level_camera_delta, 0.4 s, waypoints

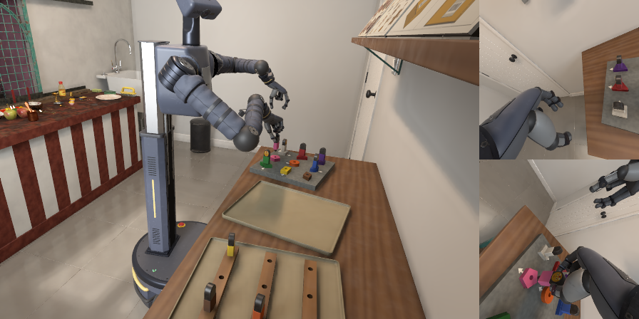R 201 466 1393, 37 90 -22, 50 0 86, 12, tips 15 29 124, 15 66 125, 7 45 63, -10 43 56, -22 42 51. L 223 355 1601, 0 100 0, -97 0 -22, 51, tips 15 -13 124, 24 -79 125, 6 -80 125, -10 -40 66, -21 -39 60. Base. Camera 597, 2 39 92, 100 -5 0

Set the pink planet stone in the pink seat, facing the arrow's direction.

R500505499501500500488t501514496i502486496r500500500l501499501 L500500500500500500501t500499500i500500500r500500499l500500500 B500500500
